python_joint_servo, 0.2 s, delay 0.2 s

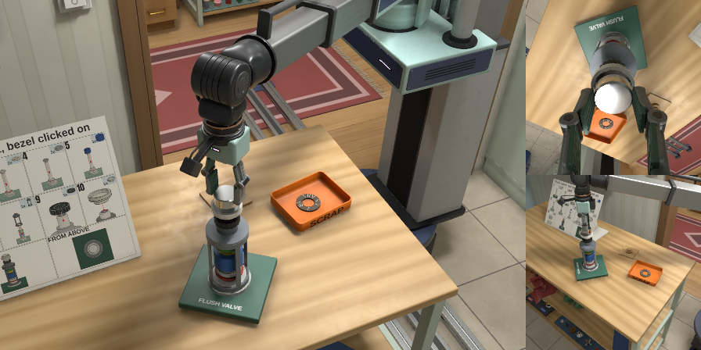R joints -38 101 219 219 0 -101 0, 747 540 260, 0 0 -100, 62 -79 0, 42. Torso joints 625. Camera 1029 1316 1021, -31 -68 -66, -91 41 1
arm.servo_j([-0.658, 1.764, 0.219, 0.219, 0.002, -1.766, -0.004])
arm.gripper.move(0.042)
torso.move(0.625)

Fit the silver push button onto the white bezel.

arm.servo_j([-0.658, 1.755, 0.219, 0.219, 0.002, -1.756, -0.004])
arm.gripper.move(0.034)
